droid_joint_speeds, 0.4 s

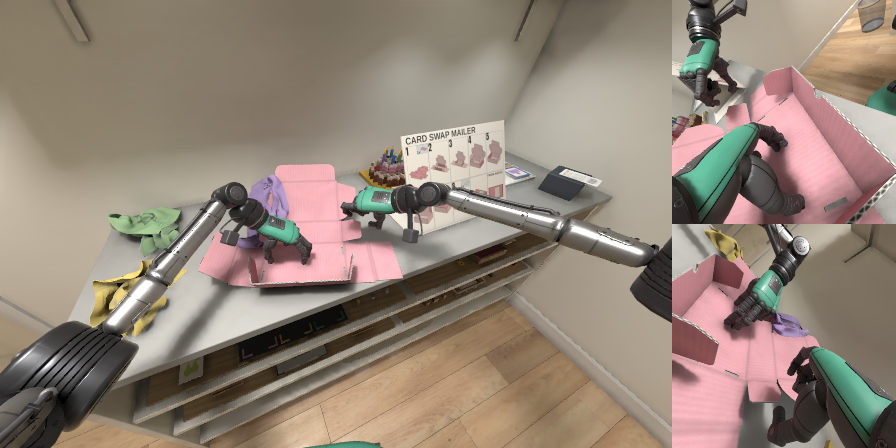R joints 81 52 -85 89 103 -26 -50, 618 -128 85, 41 14 -90, 35 89 30, 30, tips 16 16 107, 16 78 108, 6 43 74, -10 40 66, -21 39 60. L joints 54 19 -36 71 69 -86 -62, 554 75 18, 1 3 -100, 1 100 3, 72, tips 15 -3 124, 24 -90 125, 6 -90 125, -10 -40 66, -21 -39 59. Torso joints 231. Base. Head -6 33. Camera 146 -8 490, 75 -9 -66, -10 -99 1

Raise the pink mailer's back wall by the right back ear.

[-0.32, -0.12, 0.16, -0.20, 0.21, 0.20, -0.48, 0.69, 0.000, 0.000, 0.000, 0.000, 0.000, 0.000, 0.000, 0.000, 0.000, 0.000, 0.000, 0.000, 0.000, 0.000, 0.000, 0.00, 0.00, 0.00, 0.00, 0.00, 0.00, 0.00, 0.19, 0.000, 0.000, 0.000, 0.000, 0.000, 0.000, 0.001, -0.003, 0.002, 0.000, 0.000, 0.000, 0.000, 0.000, 0.000, 0.000, 0.000, 0.000, 0.000, 0.00, 0.00]
